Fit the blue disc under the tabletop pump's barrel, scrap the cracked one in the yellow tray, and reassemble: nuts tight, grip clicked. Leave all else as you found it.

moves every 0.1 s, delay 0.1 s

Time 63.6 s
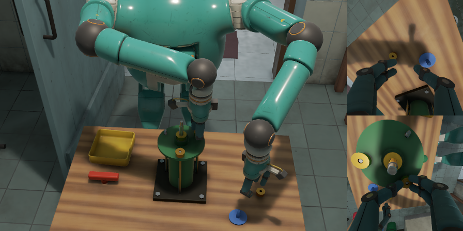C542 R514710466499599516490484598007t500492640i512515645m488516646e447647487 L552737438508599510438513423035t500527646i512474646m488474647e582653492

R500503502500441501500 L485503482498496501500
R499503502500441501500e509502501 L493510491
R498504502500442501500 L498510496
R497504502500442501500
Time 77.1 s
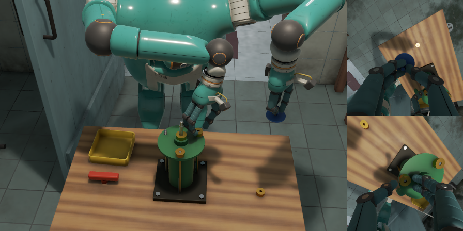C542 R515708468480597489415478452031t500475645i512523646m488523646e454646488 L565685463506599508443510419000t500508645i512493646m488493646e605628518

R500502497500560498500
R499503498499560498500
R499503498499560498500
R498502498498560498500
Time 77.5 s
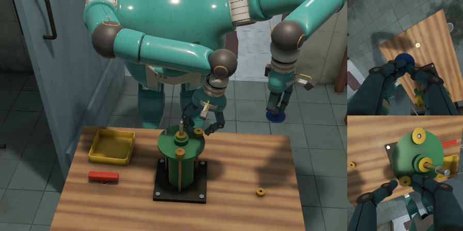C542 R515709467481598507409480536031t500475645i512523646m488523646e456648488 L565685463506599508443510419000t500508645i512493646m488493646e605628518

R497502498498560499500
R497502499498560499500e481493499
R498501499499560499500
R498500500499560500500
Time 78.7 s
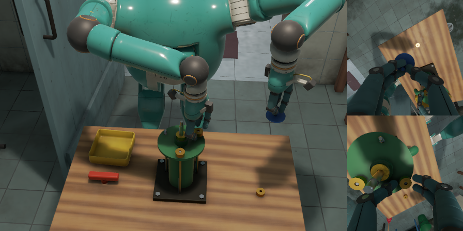C542 R514710467508599514546484587031t500476645i512523646m488523646e442644488 L565685463506599508443510419000t500508645i512493646m488493646e605628518

R501501500500499500500t500504500
R500501500500498500500t500504500i500496500m500496500
R500501500500497500500t500504500i500496500m500496500
R500500500500492500500t500499500m500496500
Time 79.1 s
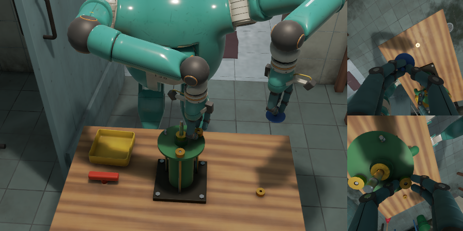C542 R514710467507599514544484588023t500480645i512519646m488520646e442644488 L565685463506599508443510419000t500508645i512493646m488493646e605628518

R501500500500472500500t500507498i500495499m500496499
R502501500500452500500t500523489i500484493m500484493
R503501500500442500500t500535479i500474487m500475487
R503500502500440500500t500530483i500479490m500478490e520506500
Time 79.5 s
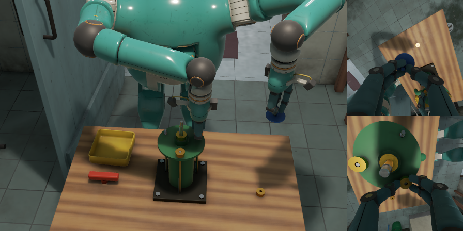C542 R514710467500599516497484599015t500483644i512515645m488516645e446647487 L565685463506599508443510419000t500508645i512493646m488493646e605628518

R503500503500439500500t500530483i500478490m500477490
R502500503500439500500
R502500504500439500500i500479490m500478490
R501500504500439500500t500529483
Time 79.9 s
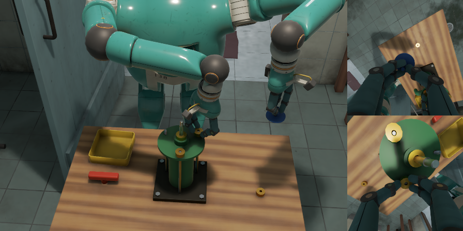C542 R515710467487599510422484560014t500484644i512514645m488515645e453649487 L565685463506599508443510419000t500508645i512493646m488493646e605628518

R500500504500439500500e499496501
R500500504500439500500
R499500504500439500500
R498501504500440499500
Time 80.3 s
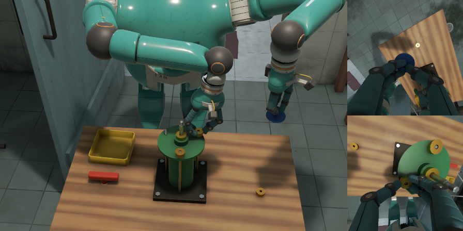C542 R515710467484599496404483476014t500484644i512515645m488515645e453649488 L565685463506599508443510419000t500508645i512493646m488493646e605628518

R498500503501440499500
R497500503501439500500
R497501502500439500500
R497501502500439499500e476503498
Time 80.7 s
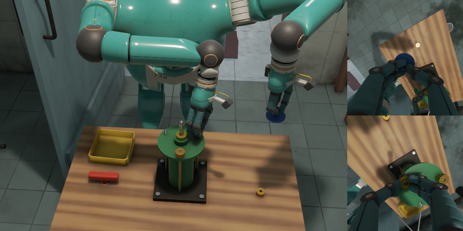C542 R515710468493599485458483411014t500484644i512515645m488515645e447650486 L565685463506599508443510419000t500508645i512493646m488493646e605628518

R496500501501439500500
R497501500501439500500
R497501500501440500500
R497501499501440500500
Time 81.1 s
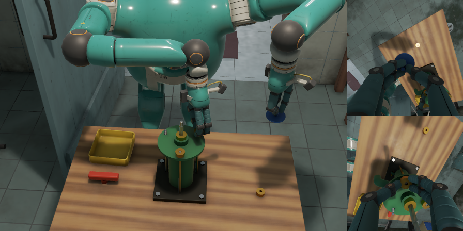C542 R514710468507599485543483411013t500484643i512515645m488515645e437652485 L565685463506599508443510419000t500508645i512493646m488493646e605628518

R498501499501440500500
R498500498500444500500
R499501499500463500500e498506499
hold
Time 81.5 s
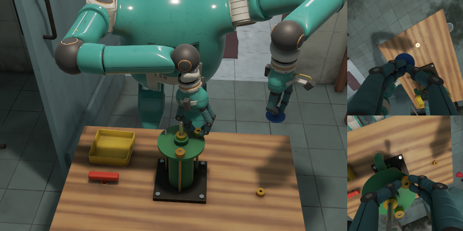C542 R514710468516599494592483464013t500484643i512514645m488515645e432658485 L565685463506599508443510419000t500508645i512493646m488493646e605628518

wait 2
Rt500517492i500488495m500487495
R500500500t500502500i500499500m500499500
Rt500499500i500501500m500501500
R500500500500501501500t500498500i500502500m500502500
R500500500500503501500t500497500i500503500m500503500
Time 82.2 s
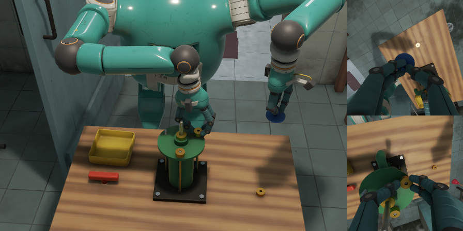C542 R514710468516599496596483476018t500482644i512516645m488517646e432658485 L565685463506599508443510419000t500508645i512493646m488493646e605628518

R500500500500509500500
R500500501500528500500t500498500i500502500
R500499502500547500500t500500499
R501499502499557499500
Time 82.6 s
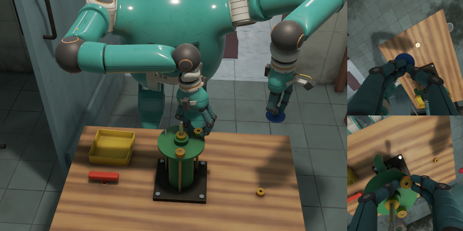C542 R514710468514599492585484449023t500480644i512520645m488520646e432657485 L565685463506599508443510419000t500508645i512493646m488493646e605628518

R502499501499560499500e513486501
R503498502499560499500
R503498501498560500500
R502498501497559500500t500498501i500502500m500502500
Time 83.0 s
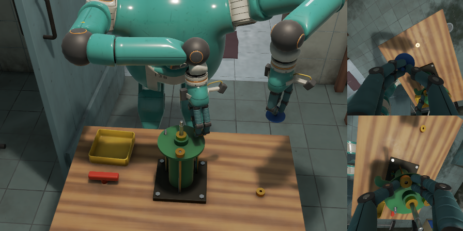C542 R514709468503598482516482403023t500480643i512520645m488520646e437652486 L565685463506599508443510419000t500508645i512493646m488493646e605628518

R503497500497559501500t500496502i500503501e526487505
R503497499497560501500i500503501m500503501
R503497499498560501500t500497501
R502499498499559501500i500502501
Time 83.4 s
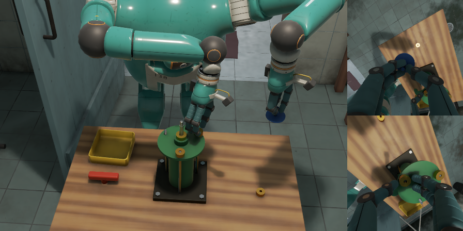C542 R515708468486598483436478426028t500477645i512522646m488523646e448647487 L565685463506599508443510419000t500508645i512493646m488493646e605628518

R501500497499559500500
R501501498500559499500
R500502498500559498500t500499500
R499503497499560498500
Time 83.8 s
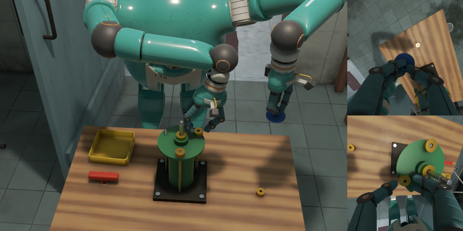C542 R515708468478598498403478491030t500476645i512524647m488523647e456648488 L565685463506599508443510419000t500508645i512493646m488493646e605628518

R498503497499559498500
R498502498498559498500e488498498
R498502498498559498500
R498501499498559499500
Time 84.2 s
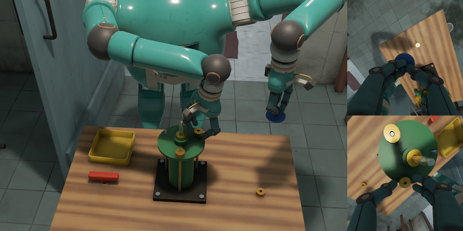C542 R515709467488598514438482577031t500475645i512524647m488523647e454649487 L565685463506599508443510419000t500508645i512493646m488493646e605628518

R497503500499560500500
R498500500499559500500e480488502
R498500500500555500500
R499500500500536500500
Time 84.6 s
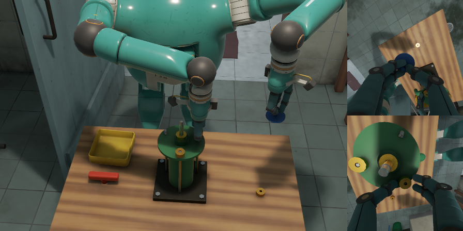C542 R514710467503599516519484597031t500475645i512524647m488523647e446646487 L565685463506599508443510419000t500508645i512493646m488493646e605628518

hold
R500500500500502500500
hold
Rt500504500i500495500m500496500
Rm500495500
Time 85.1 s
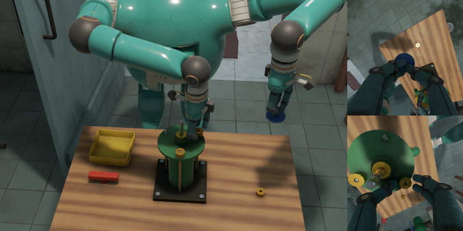C542 R514710467506599515539484591031t500475645i512524647m488523647e443644488 L565685463506599508443510419000t500508645i512493646m488493646e605628518

R500501500500499500500t500504500i500494500m500495500
Rt500504500i500494500m500495500
R500501500500498500500t500504500m500496500
R500500500500497500500t500499500i500499500m500499500
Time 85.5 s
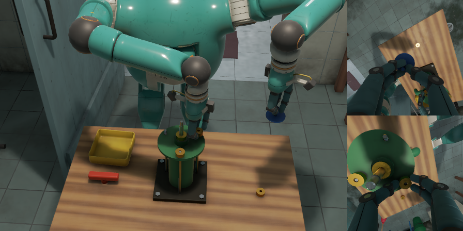C542 R514710467506599515538484591021t500480645i512518647m488518647e443644488 L565685463506599508443510419000t500508645i512493646m488493646e605628518

R500501500500492500500t500514495i500489496m500489496
R501501500500474500500t500526487i500479490m500480491
R502500499500455500500t500531483i500476488m500476488
R503500500500446500500t500527486i500480490m500478490
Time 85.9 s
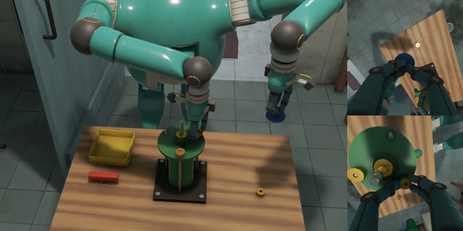C542 R514710467503599516521484596015t500482645i512514646m488516646e444646487 L565685463506599508443510419000t500508645i512493646m488493646e605628518

R502500501500444500500i500479491
R502499502500443500500
R502499502500443500500t500526487i500480491
R502500503500444500500t500525487
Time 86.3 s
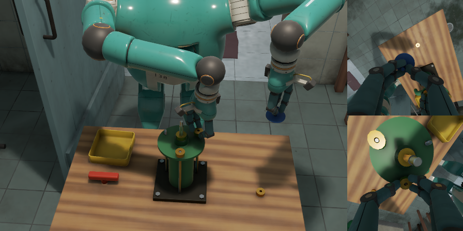C542 R515710467491599513444484581014t500483644i512514646m488515646e451649487 L565685463506599508443510419000t500508645i512493646m488493646e605628518

R501500503500444500500e505498501
R501500504501443500500
R500500504500443500500
R499500504500443500500
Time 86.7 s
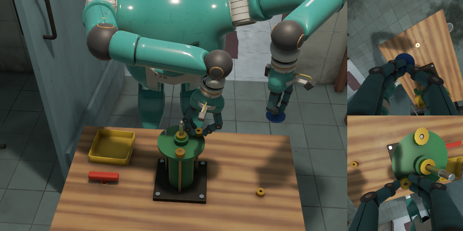C542 R515710467484599503404484524014t500483644i512514646m488515646e453649487 L565685463506599508443510419000t500508645i512493646m488493646e605628518

R499499504501443500500
R498500504501443500500
R498500504500443500500e484500498
R497500503500443500500e480501498
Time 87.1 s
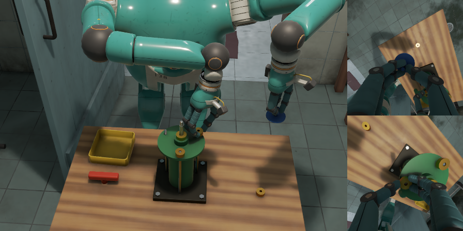C542 R515710467486599491418484445014t500483644i512514646m488515646e449650487 L565685463506599508443510419000t500508645i512493646m488493646e605628518

R497499503501443500500
R496498502501444500500
R496497502500447500500
R497496501500466500500
